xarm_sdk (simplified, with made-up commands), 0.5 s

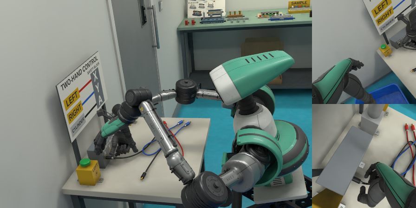R 665 24 43, 25 56 -79, -2 -81 -58, 13, tips 17 27 106, 17 67 108, 6 43 71, -10 40 63, -21 39 57. L 509 298 279, 0 0 -100, -100 0 0, 96, tips 15 12 123, 21 -106 124, 4 -106 125, -13 -107 122, -28 -104 102. Base. Camera 88 1185 892, 26 -86 -43, -96 -24 -12
right.set_servo_cartesian([665.2, 24.3, 42.9, -143.7, -10.9, -9.5])
right.set_gripper_position(118)
right.move_thumb(16.5, 26.6, 106.3)
right.move_index(17.2, 67.2, 107.9)
right.move_middle(6.4, 42.8, 71.2)
right.move_ring(-9.7, 40.2, 62.5)
right.move_little(-21.3, 39.5, 56.6)
left.set_servo_cartesian([509.4, 298.1, 278.8, 180.0, 0.0, -90.0])
left.set_gripper_position(850)
left.move_thumb(15.1, 12.0, 123.1)
left.move_index(21.1, -105.7, 124.2)
left.move_middle(4.0, -106.2, 125.3)
left.move_ring(-12.5, -106.9, 121.5)
left.move_little(-28.1, -104.4, 102.2)
base.move(0.0, 0.0, 0.0)

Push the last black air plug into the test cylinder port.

right.set_servo_cartesian([635.2, 24.4, 69.5, -149.8, -11.9, 5.9])
right.set_gripper_position(123)
right.move_thumb(16.9, 26.5, 106.2)
right.move_index(17.0, 67.0, 108.0)
right.move_middle(6.4, 43.8, 74.2)
right.move_ring(-9.8, 40.4, 65.3)
right.move_little(-21.3, 39.5, 58.6)
left.set_servo_cartesian([509.3, 298.2, 278.7, 180.0, 0.0, -90.0])
base.move(0.2, 0.0, 0.0)
